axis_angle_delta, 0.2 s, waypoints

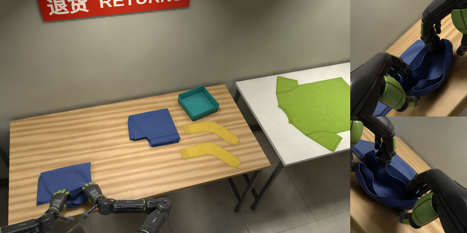R 471 -67 45, 37 15 -92, 86 32 39, 47, tips 15 16 124, 21 77 125, 4 78 125, -13 78 122, -28 80 110. L 469 50 46, 35 -16 -92, -86 34 -39, 46, tips 15 -16 124, 21 -78 125, 4 -78 125, -13 -78 121, -28 -80 109. Base. Camera -367 -156 1673, 59 -26 -77, -32 -94 8

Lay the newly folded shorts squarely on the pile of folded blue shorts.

right position: 0.0 0.0 0.2; rotation: -0.05 1.00 0.01 6.9; gripper: 6.1; thumb: 0.0 -0.8 0.0; index: 0.0 0.8 0.0; middle: 0.0 0.7 0.0; ring: 0.0 0.8 0.0; little: 0.1 0.6 0.0
left position: -0.2 0.1 0.2; rotation: 0.12 0.99 -0.07 7.0; gripper: 6.1; thumb: 0.0 0.8 0.0; index: 0.0 -0.8 0.0; middle: 0.0 -0.6 0.0; ring: 0.0 -0.8 0.0; little: 0.0 -0.7 0.0
base: 0.0 0.0 0.0
